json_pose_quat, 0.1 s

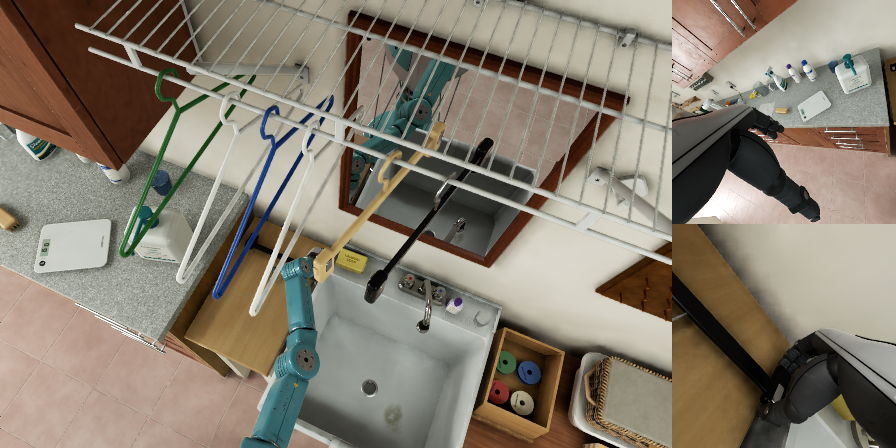R 620 -585 816, -13 -14 -98, 72 -70 0, 57, tips 15 9 125, 21 81 125, 4 82 125. L 404 241 1471, -8 0 -100, -100 0 8, 96, tips 15 12 123, 21 -106 124, 4 -106 125. Camera 63 -412 2272, 43 -17 -89, -34 -94 2
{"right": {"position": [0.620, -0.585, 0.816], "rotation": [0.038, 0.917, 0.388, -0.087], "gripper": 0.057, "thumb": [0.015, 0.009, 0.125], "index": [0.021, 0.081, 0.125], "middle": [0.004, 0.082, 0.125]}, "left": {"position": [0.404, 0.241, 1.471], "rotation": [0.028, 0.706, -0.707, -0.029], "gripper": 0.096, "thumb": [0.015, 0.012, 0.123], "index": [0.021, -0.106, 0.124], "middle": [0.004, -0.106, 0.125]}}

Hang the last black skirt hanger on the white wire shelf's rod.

{"right": {"position": [0.620, -0.584, 0.815], "rotation": [0.036, 0.917, 0.388, -0.089], "gripper": 0.039, "thumb": [0.018, 0.045, 0.117], "index": [0.021, 0.059, 0.121], "middle": [0.004, 0.069, 0.122]}, "left": {"position": [0.405, 0.241, 1.471]}}
